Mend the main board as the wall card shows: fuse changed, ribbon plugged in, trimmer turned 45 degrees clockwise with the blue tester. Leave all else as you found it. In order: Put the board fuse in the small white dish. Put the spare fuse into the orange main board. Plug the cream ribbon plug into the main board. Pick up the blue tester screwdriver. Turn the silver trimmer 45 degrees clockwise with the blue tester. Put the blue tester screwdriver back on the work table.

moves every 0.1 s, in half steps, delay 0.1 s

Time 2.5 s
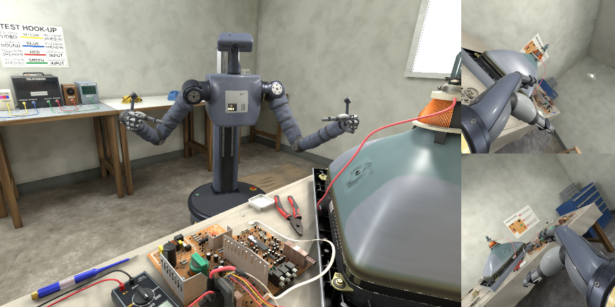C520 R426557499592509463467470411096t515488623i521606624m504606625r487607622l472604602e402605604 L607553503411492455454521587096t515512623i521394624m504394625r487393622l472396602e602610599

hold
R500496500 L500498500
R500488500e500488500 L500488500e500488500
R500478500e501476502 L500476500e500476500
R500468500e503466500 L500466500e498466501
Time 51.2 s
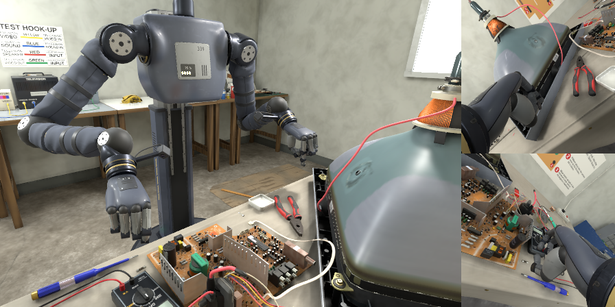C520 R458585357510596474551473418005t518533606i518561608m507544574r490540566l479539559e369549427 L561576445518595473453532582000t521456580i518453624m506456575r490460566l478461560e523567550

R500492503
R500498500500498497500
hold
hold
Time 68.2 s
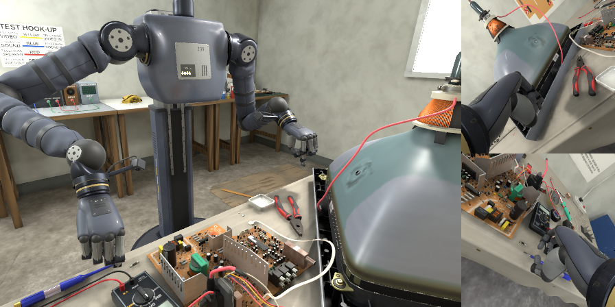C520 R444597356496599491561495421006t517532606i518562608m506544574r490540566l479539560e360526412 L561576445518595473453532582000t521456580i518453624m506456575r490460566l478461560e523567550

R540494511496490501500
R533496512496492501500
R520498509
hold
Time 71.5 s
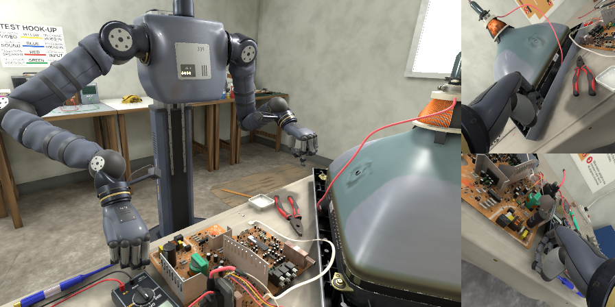C520 R453603358496599487566493425000t518537606i519553607m506544572r490540564l479539558e366536412 L561576445518595473453532582000t521456580i518453624m506456575r490460566l478461560e523567550

Rt500504498i500495498m500500497r500500497l500500497
Rm500500497
Rm500500497r500500497
Ri501496498m500500497r500501497l501501498
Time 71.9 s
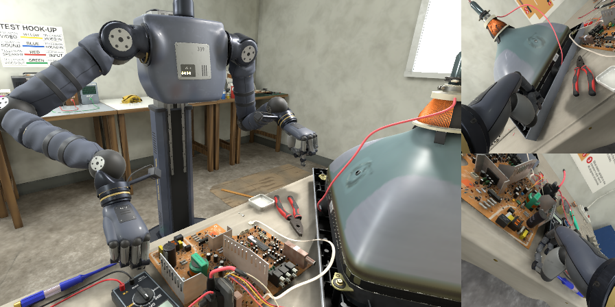C520 R453603358496599487566493425000t518537606i519553608m507544569r490540561l479539555e366536413 L561576445518595473453532582000t521456580i518453624m506456575r490460566l478461560e523567550

R498496501
R498488501m500500497r500501498l500501498
R499478498
R500472497i501495498m500500497r500501498l500501498
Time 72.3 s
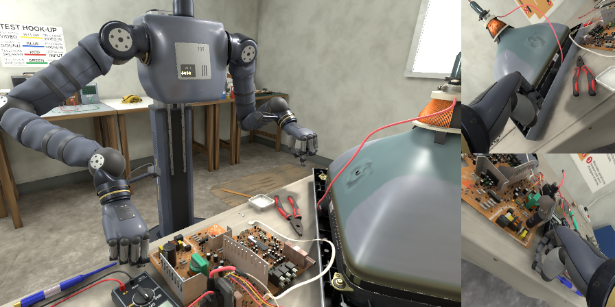C520 R452601359495599487566493425000t517537606i519553608m507544565r490541558l479540553e366535412 L561576445518595473453532582000t521456580i518453624m506456575r490460566l478461560e523567550

R502472499
R500476500
R500484500t500505498m500501499r499501499l500501499
hold
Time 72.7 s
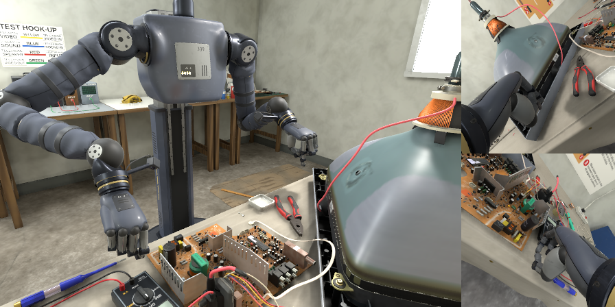C520 R452596358495599487566493425000t518537606i520552608m507544563r490541557l479541551e365532411 L561576445518595473453532582000t521456580i518453624m506456575r490460566l478461560e523567550

hold
hold
R498482504
R499464511e488474492
R517460530498492501500
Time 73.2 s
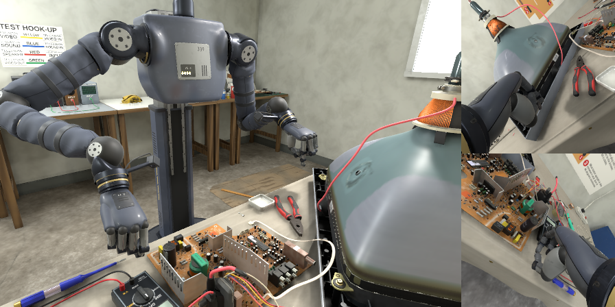C520 R452594359496599487566493425000t517537606i520552608m507545562r490542556l478542551e364531411 L561576445518595473453532582000t521456580i518453624m506456575r490460566l478461560e523567550

R544470549500484503500
R565484563500478503500
R576494567498474504500
R579498567498472504500
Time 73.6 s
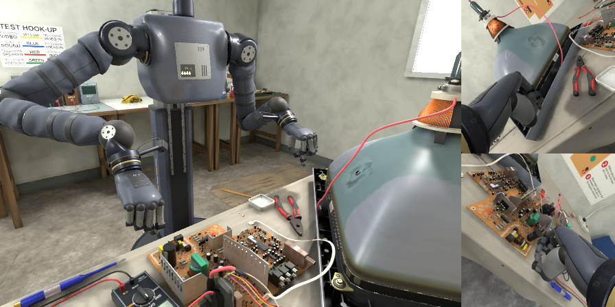C520 R460588368496599486573493432000t517537606i520552608m507545562r490542556l478542551e366532409 L561576445518595473453532582000t521456580i518453624m506456575r490460566l478461560e523567550

R580498568498472504500
R580498568498474504500
R580498568498474504500
R580500568500474503500
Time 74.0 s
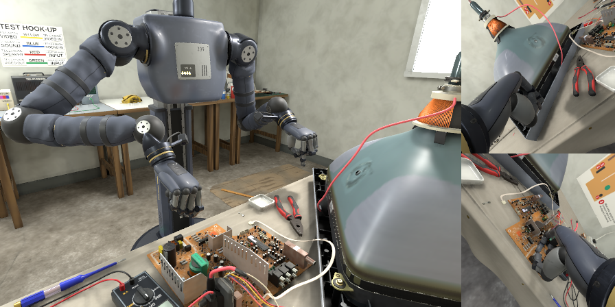C520 R477587383495598483586495449000t517537606i520552608m507545562r490542556l478542551e378542408 L561576445518595473453532582000t521456580i518453624m506456575r490460566l478461560e523567550

R582500567500476503500e575534493
R584502563500478503500
R585504562500478503500
R585504562500480503500
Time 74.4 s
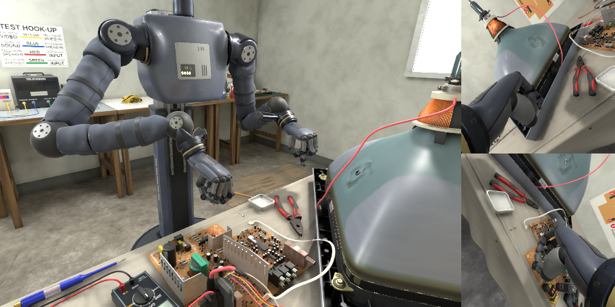C520 R495588397496598482594497465000t517537606i520552608m507545562r490542556l478542551e394550407 L561576445518595473453532582000t521456580i518453624m506456575r490460566l478461560e523567550

R585504559498480501500
R584504557498480501500t501505498i500495496r500501500
R581504557498482501500
R568506547498484501500
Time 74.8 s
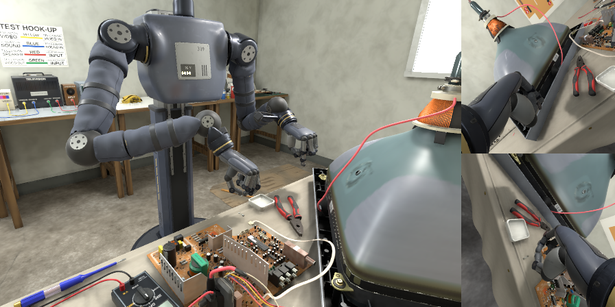C520 R513589410497598480598499480000t517537606i520552608m507545562r490542556l478542551e413555409 L561576445518595473453532582000t521456580i518453624m506456575r490460566l478461560e523567550

R552510537498488501500
R532516523500492500500
R516524513t502506497i501497499
R504530505t501504497i500499500m500500501l500500501
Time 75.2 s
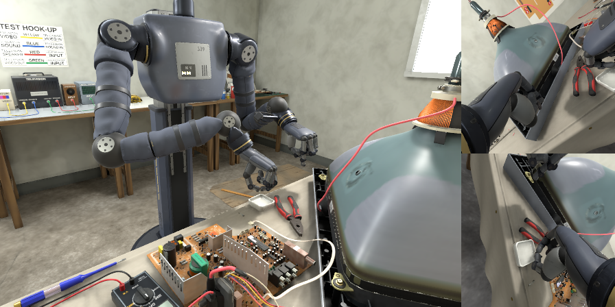C520 R525591418498598479599500489000t518536607i519551606m507545562r490543556l478542551e425557412 L561576445518595473453532582000t521456580i518453624m506456575r490460566l478461560e523567550

R501530502t500502499i500499501m500500502r500500502l500499502e497502503
R500528500500500500500t500503499i500498500m500500503r500499502l501499502
R499522498t500504498m500500502
Rt500505498i500497499l501500500
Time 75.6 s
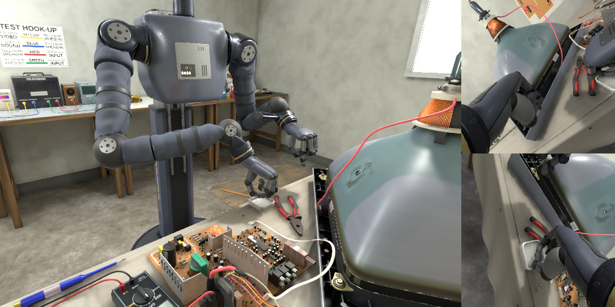C520 R526597419498598479599500489000t518538606i519550607m507545564r490542558l478541552e425558413 L561576445518595473453532582000t521456580i518453624m506456575r490460566l478461560e523567550

Ri500496498m500500499r500501499l500501499
Ri501496498m500500498r500501498
R500496500t500502499i500499500m500500499r500501499
R500480500m500500501r500499501l501499501
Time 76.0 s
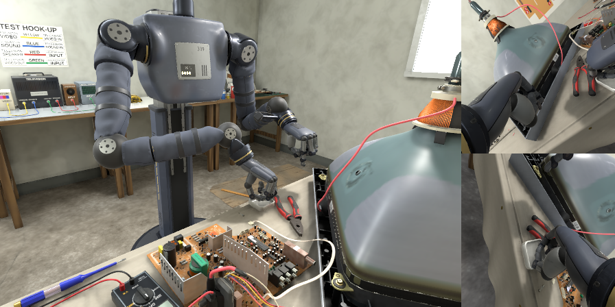C520 R526599419498598479599500489000t517539606i519550607m507545564r490543557l478542552e425558413 L561576445518595473453532582000t521456580i518453624m506456575r490460566l478461560e523567550

R499464498500498500500m500500502
R497460497500494500500t500499499i500503500m500498503r500498503l501499503
R492466494501488502500t500495500i499509500m500498505r500497504l500499503
R485480489501480502500t500493501i498512500m499499507r500499506l500499506
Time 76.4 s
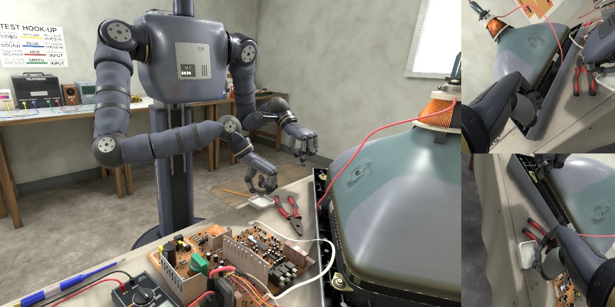C520 R525593418498598479600500491000t517538606i519551607m507544565r490541559l479541553e425557411 L561576445518595473453532582000t521456580i518453624m506456575r490460566l478461560e523567550

R483492486503472503500t500494500m499500506
R479502484503468503500m500501504r500501503l500499504
R480502483503466503500r500500502
R479502481503466503500m500501502
